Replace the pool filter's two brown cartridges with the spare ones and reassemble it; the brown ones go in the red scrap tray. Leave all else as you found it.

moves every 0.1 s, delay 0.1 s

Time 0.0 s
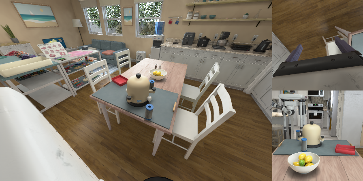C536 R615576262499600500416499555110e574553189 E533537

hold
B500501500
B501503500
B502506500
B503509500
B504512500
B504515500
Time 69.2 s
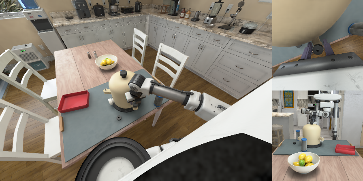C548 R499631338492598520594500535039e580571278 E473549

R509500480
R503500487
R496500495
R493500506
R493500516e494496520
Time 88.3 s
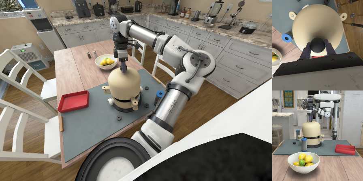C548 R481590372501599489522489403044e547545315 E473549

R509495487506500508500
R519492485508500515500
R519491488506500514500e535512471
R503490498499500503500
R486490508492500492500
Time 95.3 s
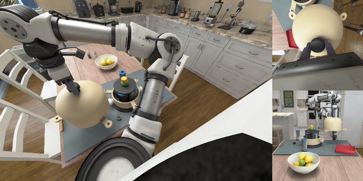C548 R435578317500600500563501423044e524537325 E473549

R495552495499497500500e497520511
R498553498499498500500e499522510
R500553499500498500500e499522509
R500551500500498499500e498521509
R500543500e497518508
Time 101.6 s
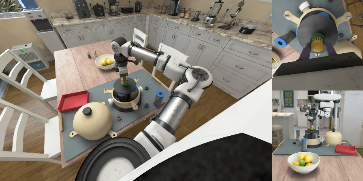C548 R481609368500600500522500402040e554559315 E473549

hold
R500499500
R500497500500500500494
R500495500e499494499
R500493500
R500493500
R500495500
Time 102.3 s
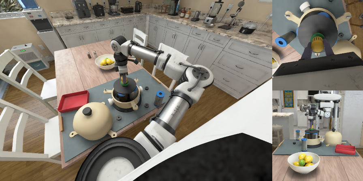C548 R481607368500600500522500402037e554558315 E473549

R500496500
hold
hold
R500487499
R501474500
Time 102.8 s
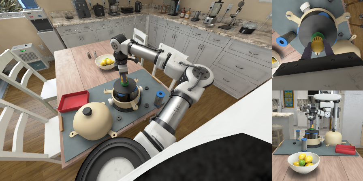C548 R481606368500600500522500402037e554557315 E473549

R508465500e500484494
R517467501e504485490
R530493504e513499487
R538519506e521514484
R542531506e523521483
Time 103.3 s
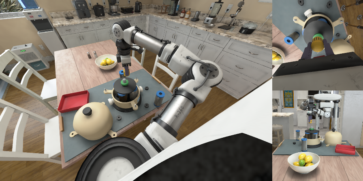C548 R488594369500600500522500402037e556553311 E473549

R541532505e521518482
R541532505
R541532506
R541532506
R539533505e513517485
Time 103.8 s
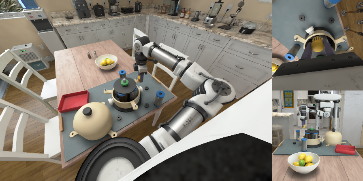C548 R511611372500600500522500402037e567564302 E473549

R532538504e510517488
R524544503e508522491
R513548502e505525495
R505550501e502525499
R501551500
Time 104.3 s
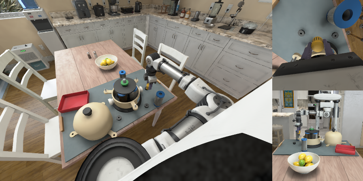C548 R526633374499600500522500402037e572576296 E473549

R500549500e498524502
R500541500e499519500
R500531500e499514500
R500521500
R500513500
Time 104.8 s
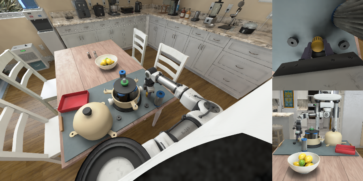C548 R526657374500600500522500402037e571587296 E473549

R500507500
hold
hold
R500500500
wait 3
R500500500500500500520
hold
hold
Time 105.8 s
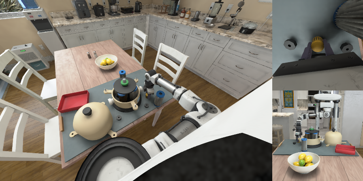C548 R526660374500600500522500402037e571589296 E473549

hold
hold
hold
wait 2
R500489500
R499475500
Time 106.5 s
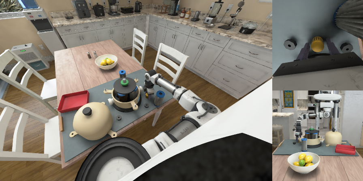C548 R526660374500600500522500402057e571589296 E473549

R497462499
R495453499e501474501
R490450499500501500500
R484451498500501500513
R478454497499502500500e494476508
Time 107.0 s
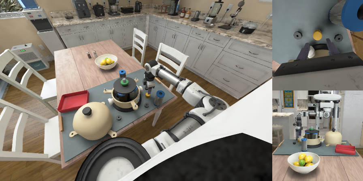C548 R524639374500600501521501402057e572578297 E473549

R473456497e492476510
R468460496500502500500e489478513
R464464495500503500500e487479514
R461467496500503500500e484481517
R459469495500503500500e482482518
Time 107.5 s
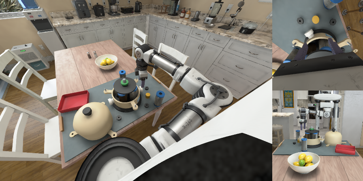C548 R508616372500600500517500402070e566566303 E473549

R458470495500503501500e480483519
R458472495500503501500e479483518
R461484495500503500500e480488517
R467498496500502500500e483495515
R481514498e492504509
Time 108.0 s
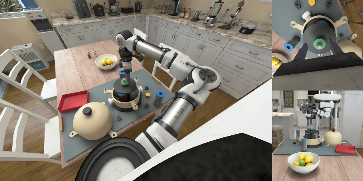C548 R486602369500600500512500401070e556557313 E473549

R494522499e500511504
R500516500e502508501
R500506500
hold
hold
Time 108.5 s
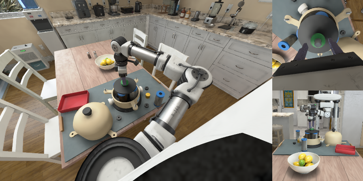C548 R481608368500600500511500401070e554559315 E473549

R501509501
R501517501500500500475
R500513500
hold
R500500500
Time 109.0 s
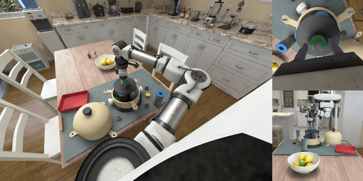C548 R481613368500600500511500401070e554562315 E473549

hold
hold
R500498500
R500488500
R500474500500500500494e497486499
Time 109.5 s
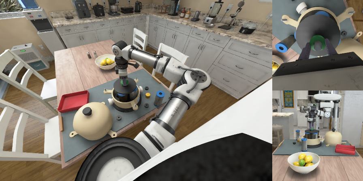C548 R481613368500600500511500401049e554562315 E473549

R501460500e495479498
R504455501e496478496
R519473505e504489492
R534497509e514502487
R541517511e519514486
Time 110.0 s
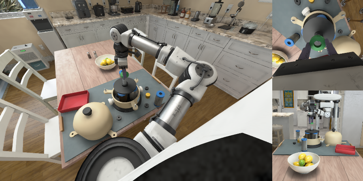C548 R485596369500600500511500401049e554554313 E473549

R542528512e519518486
R541532512e517519487
R541533511e516519487
R541533511e514518488
R542532511e512518489
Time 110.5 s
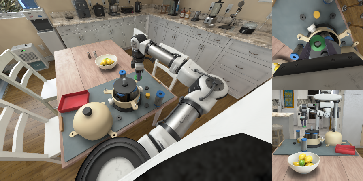C548 R507609376500600500511500401049e564563306 E473549

R541532511e510517490
R541532511
R541532511
R540533511
R536537510e504517495
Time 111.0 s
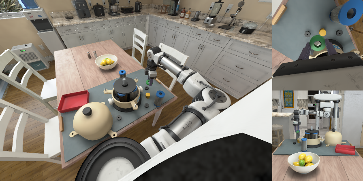C548 R529627382499600500511500401049e569573300 E473549

R530541508e502517499
R519546505e500523500
R509548503e499524500
R502542501e498520501
R500533500e498516501
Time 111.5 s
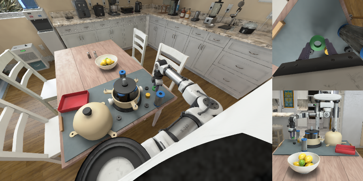C548 R542651386499600500511500401049e570584299 E473549

R500522500
R500513500
R500506500
hold
R500501500
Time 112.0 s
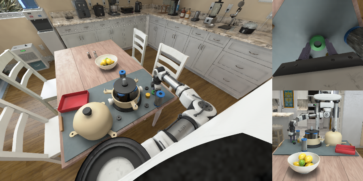C548 R542661386500600501511501401049e569590300 E473549

hold
R500500500
hold
hold
hold
R500500500500500500521
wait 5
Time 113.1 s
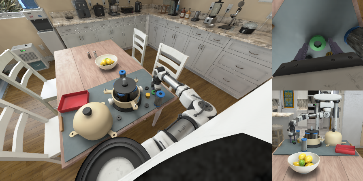C548 R542661386500600500511500401070e569590300 E473549

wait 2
R500488500
R498474499
R493461498
R487454496499500500492e501476501
R479453494e500473503
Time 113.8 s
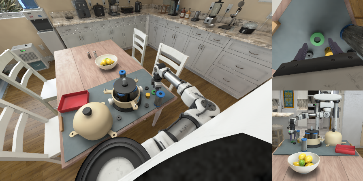C548 R541651385500600501511501401070e570586299 E473549

R471457492
R464463491
R461466490e495482506
R459468489e493481508
R459469489e492483509
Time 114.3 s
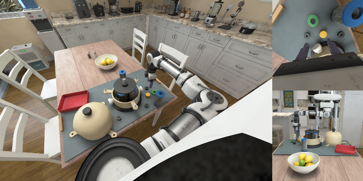C548 R525629381500600500511500401062e569574301 E473549

R459470488e490484511
R458469489e488483512
R458469489e486482513
R458469489e485482513
R459469488e483482514
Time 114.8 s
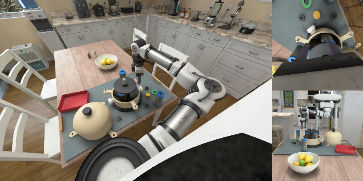C548 R503612374500600500511500401062e562564307 E473549

R460473489e482483514
R463492490
R470512492
R483525496500500501500
R494526499
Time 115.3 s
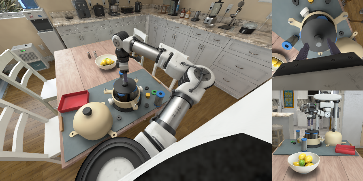C548 R483604369500600500511499401062e554559315 E473549

R500517500
R501506500e501500499
hold
hold
R500509500
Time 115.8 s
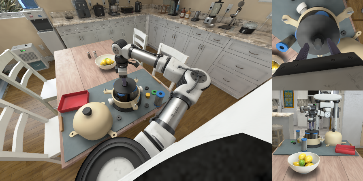C548 R481611368500600500511500401062e554562315 E473549

R499517499500500500473
R499513499
hold
hold
hold
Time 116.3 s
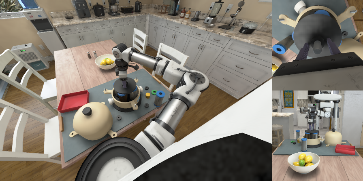C548 R481616368500600500511500401062e555565316 E473549

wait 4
R500498500500500500490
R500495500
R500492500
R500490500
hold
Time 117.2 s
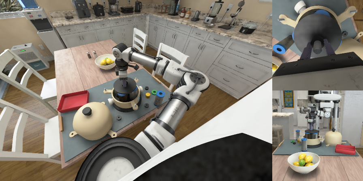C548 R481616368500600500511500401041e555564315 E473549

hold
hold
hold
hold
R500492500501496500500
R500493500501494500500
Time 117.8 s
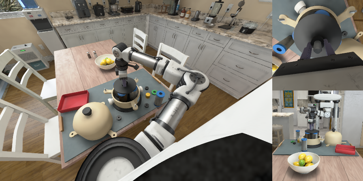C548 R481616368500600499511499401041e555564315 E473549

R500494500501502500500e500495499
R500495500500509500500e499492499
R500495500500502500500
R500495500500492500500
R500495500500498500500
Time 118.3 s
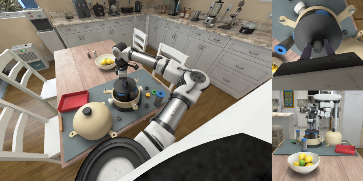C548 R481615368500600500509500400041e555563315 E473549

R500495500501508500500
R500495500501502500500
R500495500500492500500
R500495500500498500500
R500495500500508500500
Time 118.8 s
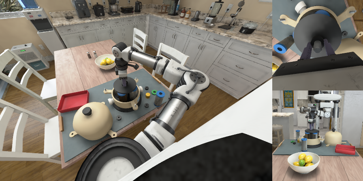C548 R481615368500600500513500401041e555564316 E473549

R500495500500502500500e500495499
R500495500500492500500e500495499
R501495500501498500500
R501495500501508500500
R500495500500502500500
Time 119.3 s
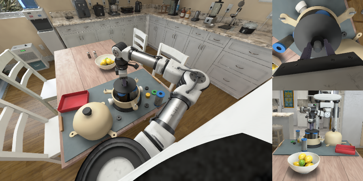C548 R481615368500600500511500401041e555563315 E473549

R500495500500492500500
R500495500500498500500
R501495500500509500500
R500495500500506500500
R500496500500498500500
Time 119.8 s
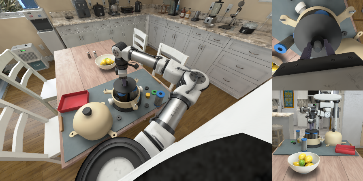C548 R481614368500600500508499400041e554564316 E473549

R500496500501496500500
hold
hold
R501496500500495500500e500496499
R501495500500493500500
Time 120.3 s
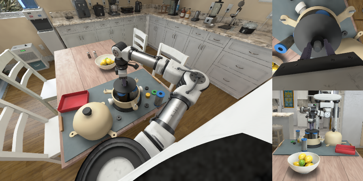C548 R481614368500600500510500401041e555564316 E473549

R500495500500502500500
R500495500500509500500
R500495500500502500500
R500495500500492500500
R500495500500498500500
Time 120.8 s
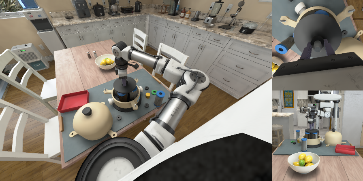C548 R481614368500600500509500400041e554563316 E473549

R501495500501508500500e501495498
R500495500501502500500e501494498
R500495500500492500500
R500494500500498500500
R500495500500508500500
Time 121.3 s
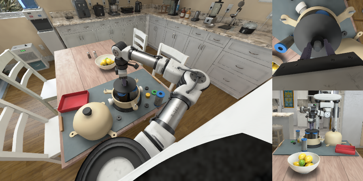C548 R481614368500600500513500401041e554563316 E473549

R500495500500502500500
R500495500500492500500
R500494500500498501500
R501495500501508501500e500494498
R501495500501502500500
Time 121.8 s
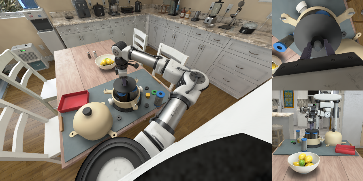C548 R481614368500600499513499401041e554564316 E473549

R500495500500492500500
R500494500500498500500
R500494500500508500500
R500494500500502500500
R500495500500492500500
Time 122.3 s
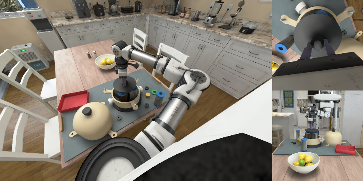C548 R481613368500600500508500400041e554563315 E473549

R500494500501498500500
R501495500501508500500e499492499
R500495500500506500500e499492499
R500495500500498500500e499497500
R500495500500496500500
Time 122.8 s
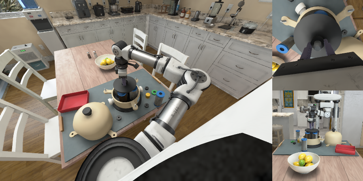C548 R481613368500600500507500400041e555562315 E473549

hold
hold
R500495500500480500500
R500494500500467500500
R501494500501492500500e500499500
